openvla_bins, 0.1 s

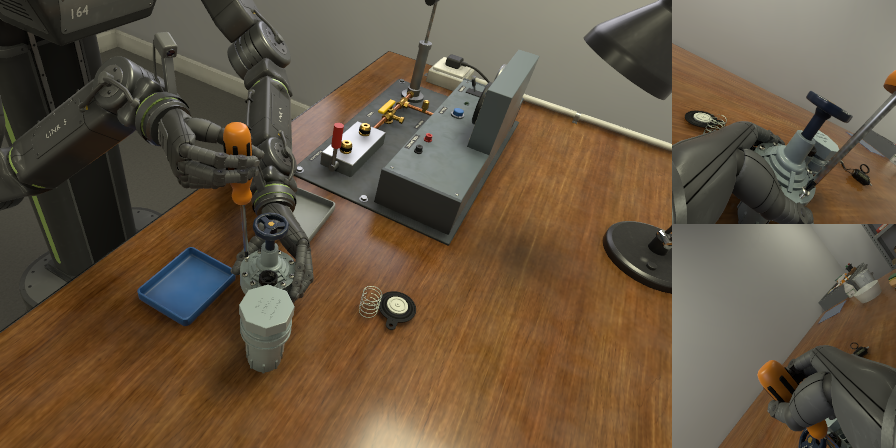R -94 -71 538, 97 24 5, -12 64 -76, 10, tips 14 29 103, 20 51 104, 6 51 104, -9 36 48, -18 35 42. L -94 73 646, -43 77 -47, -90 -36 24, 71, tips 12 1 104, 18 -87 105, 3 -79 107, -11 -78 103, -23 -77 90. Camera 566, 12 -73 -67

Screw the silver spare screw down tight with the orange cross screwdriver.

128 128 128 128 135 136 0 128 128 128 128 128 128 128 128 128 128 128 128 128 128 128 128 128 128 128 128 128 177 128 128 128 128 128 128 128 128 128 128 128 128 128 128 128
